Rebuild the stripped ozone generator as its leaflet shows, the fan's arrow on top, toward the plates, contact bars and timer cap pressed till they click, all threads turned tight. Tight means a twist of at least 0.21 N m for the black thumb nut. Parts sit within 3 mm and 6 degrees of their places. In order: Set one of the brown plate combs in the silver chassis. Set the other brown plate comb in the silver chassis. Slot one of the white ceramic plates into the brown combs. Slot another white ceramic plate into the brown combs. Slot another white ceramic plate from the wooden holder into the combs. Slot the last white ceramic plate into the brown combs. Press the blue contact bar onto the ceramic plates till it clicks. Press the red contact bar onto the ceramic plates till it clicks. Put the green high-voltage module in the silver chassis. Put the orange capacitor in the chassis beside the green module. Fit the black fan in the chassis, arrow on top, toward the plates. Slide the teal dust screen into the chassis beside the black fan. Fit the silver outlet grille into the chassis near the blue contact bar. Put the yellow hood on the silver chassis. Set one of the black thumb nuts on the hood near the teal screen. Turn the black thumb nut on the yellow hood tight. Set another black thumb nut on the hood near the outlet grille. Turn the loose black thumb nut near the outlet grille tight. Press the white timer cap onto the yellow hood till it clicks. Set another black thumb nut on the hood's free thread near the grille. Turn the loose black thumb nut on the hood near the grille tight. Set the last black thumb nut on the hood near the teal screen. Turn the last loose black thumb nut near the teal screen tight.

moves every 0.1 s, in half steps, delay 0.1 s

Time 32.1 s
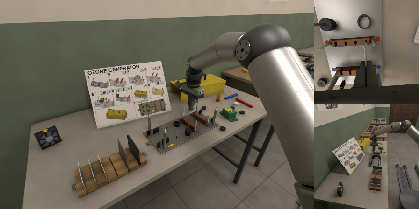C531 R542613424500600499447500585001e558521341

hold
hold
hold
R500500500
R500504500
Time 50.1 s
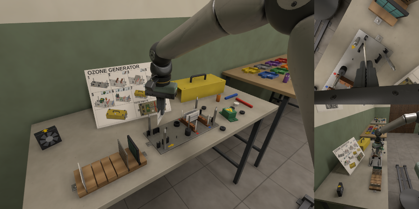C531 R506591384500600500407500537001e551498312

R599502570500542500500
R599506568499542498500
R597514569501540497500
R591532565502538499500e525528544
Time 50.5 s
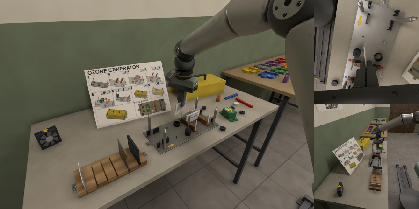C531 R528591399500600499424500565001e556501319

R585550558500536500500
R564572546500528500500
R542584530502518499500
R520570515502508499500
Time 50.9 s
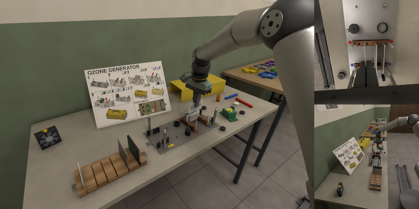C531 R546602411500600499444500583001e561509329

R508544504
R500520500
R500506500500500500500
hold
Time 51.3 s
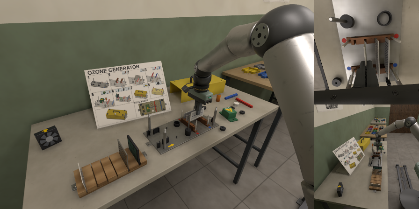C531 R549613413500600500447500585001e561513334

hold
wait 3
R497500499
hold
hold
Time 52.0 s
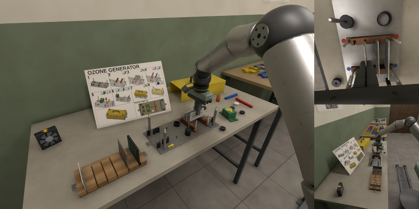C531 R549613413500600500447500585001e561513334

hold
R502504499
R502508499
R500510500
R500510500
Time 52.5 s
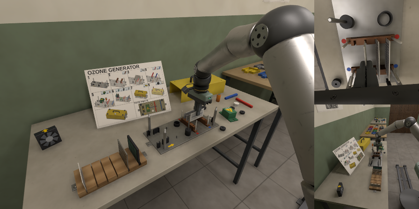C531 R549614413500600500447500585001e561513334

R500510500
R500512500
R500516500
R500520500
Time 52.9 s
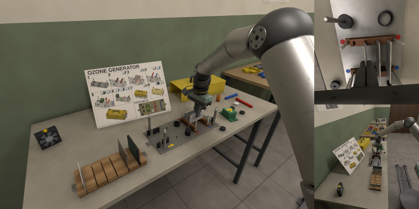C531 R549617413500600500447500585001e560514335

R501518502
R501514502
hold
hold
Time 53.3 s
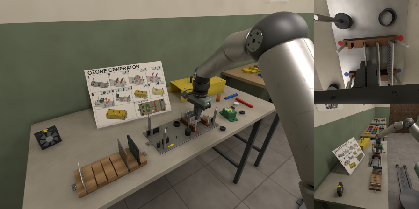C531 R549620413500600500447500585001e560516336

hold
R499500498500502500512
hold
R500500500
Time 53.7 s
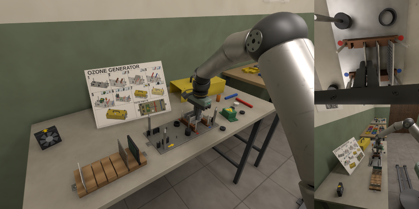C531 R549621413500600500448500585013e560516336

hold
hold
hold
R500482500
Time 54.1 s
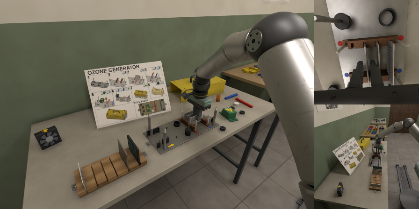C531 R549621413500600500448500585013e560516336

R500462500
R495440497500498500500
R487424492500494500500
R461420473500484500500
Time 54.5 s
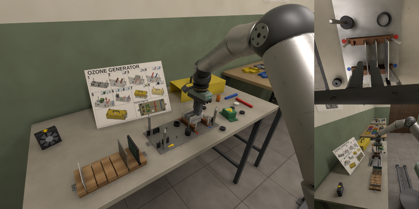C531 R548611413500600500447500585013e560513333

R432426453500472500500
R410450437500464500500
R401476430500462500503e482470458
R398494428500460500500
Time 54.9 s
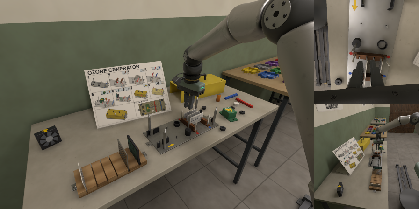C531 R532597402500600501429499571013e557504323

R396500429498458501500
R394504428498458501500
R396506427500458500500
R398504427500458500500
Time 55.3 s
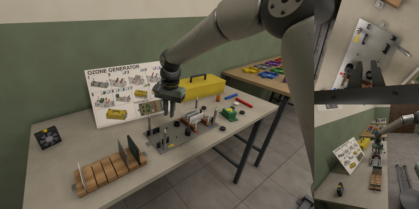C531 R509597386500600500411500545016e552500316

R396504429500460500500
R396506429500460500500
R396506427500458500500
R396504427498458501500
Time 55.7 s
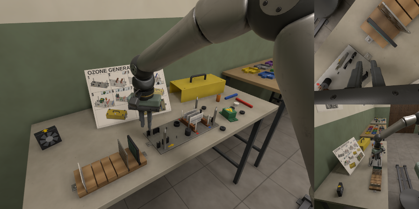C531 R486598370500600500401500514016e544500312

R396504429498460501503e462516500
R396504429500460500500
R398506428500458500500
R396510427500458500500
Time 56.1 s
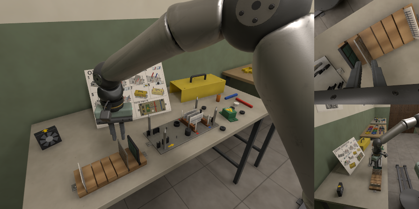C531 R463599354500600500402500482019e535503311

R398514428501460502500
R405528435501464502500
R418540443500468500500
R448544463500478500500
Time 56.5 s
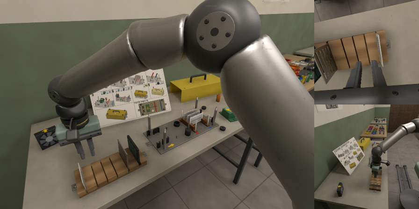C531 R441604339500600500411500454019e521511310

R477536482499490503500
R494520496
R498508501500500500500
hold
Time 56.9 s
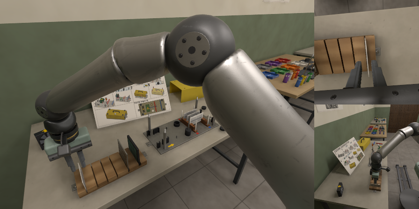C531 R436611335500600500415500448019e515516310

hold
hold
hold
R500514500
R500528500
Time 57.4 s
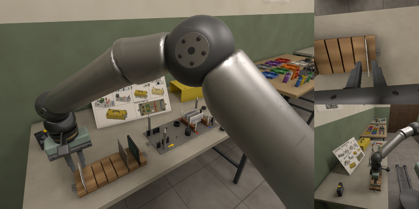C531 R436611335500600500415500448019e515516310

R501538502
R501540502
R500536500
R499528498
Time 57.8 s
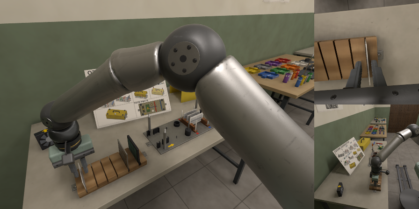C531 R436619335500600500415500448019e513519312

R500516500e499508509
hold
hold
hold
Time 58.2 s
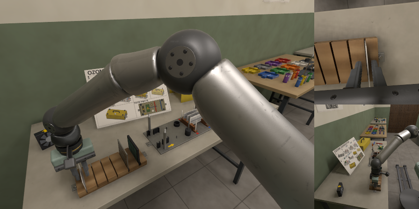C531 R436622335500600500415500448019e512521313

R500500500500500500481
hold
hold
hold
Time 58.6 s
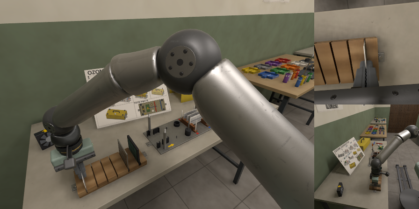C531 R436622335500600500415500448001e512521313

hold
hold
R500484500
R500464500
R500440500
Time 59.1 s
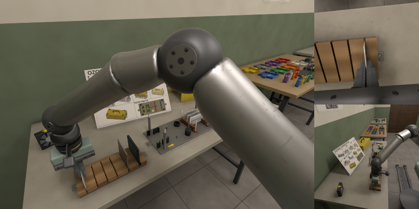C531 R436619335500600500415500448001e513520313

R500422500
R505398503500502500500
R515390508500506500500
R546414529500518500500
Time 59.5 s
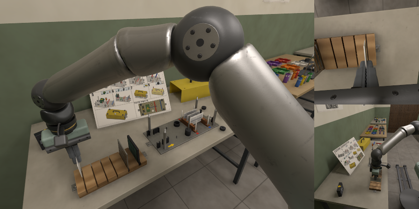C531 R436600336500600500414500449001e517514310

R580450551499530498500
R599478564500538500500
R604494565500540500500
R606500566499540498500e559474506
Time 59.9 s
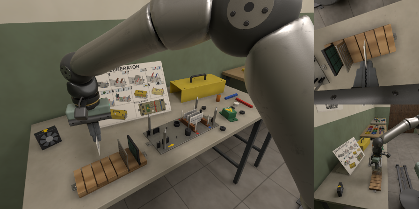C531 R454590347500600500404500471001e529504307

R605502568500542500500
R605500568500542500500
R604500566500540500500
R606500566500540500500
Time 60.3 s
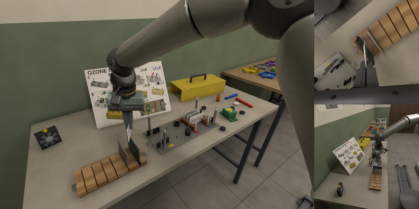C531 R478590362500600500400500502001e541499308

R606500566499540498500
R604500566499542498500
R605500568500542500500
R606498566500540500500
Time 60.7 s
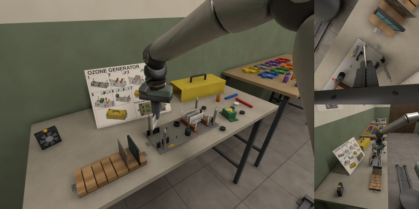C531 R501591377500600500406500533001e550497309

R604500566500540500500
R604502566500540500500
R607500568501540497500
R605498568501540497500
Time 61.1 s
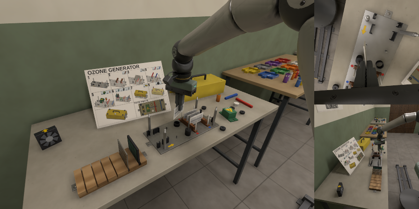C531 R525591391500600500421500561001e556498313

R602504565500540500500e530520539
R599522562500538500500
R585546554500534500500
R549576532502520499500
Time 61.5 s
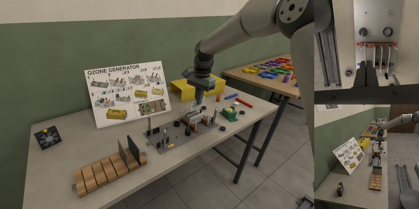C531 R548594405500600500442500582001e562502321

R519596513502508499500
R503580501
R500552500
R499522498
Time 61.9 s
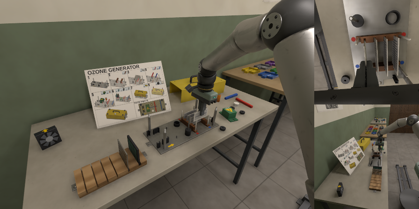C531 R552611408500600500448500585001e562509329

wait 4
R500500500
hold
hold
R500504500
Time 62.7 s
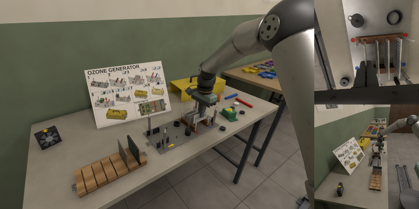C531 R552613408500600500448500585001e562509330

R501510502
R500512500
R500510500
R500510500
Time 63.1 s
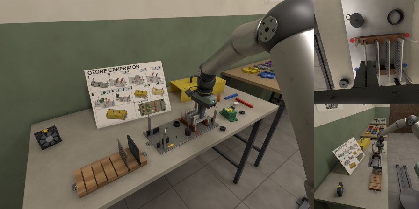C531 R552615408500600500448500585001e562510331

R500512500
R500516500
R500520500
R500518500
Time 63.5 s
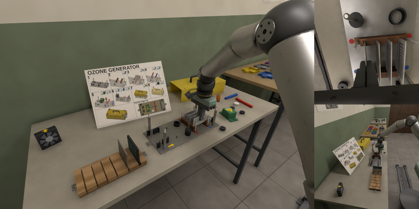C531 R552618408500600500448500585001e562511332

R500512500
R500506500
hold
hold
R500502500500498500512
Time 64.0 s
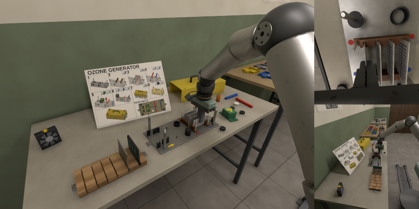C531 R552620408500600500448500585001e562512333

hold
R500500500500500500500
hold
hold
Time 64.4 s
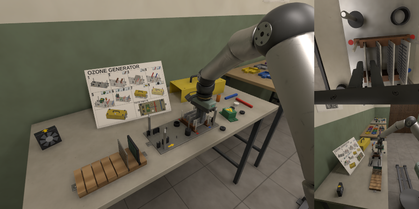C531 R552621408500600500447500585013e562512333

hold
R500486500
R500470500500500500505
R500450500
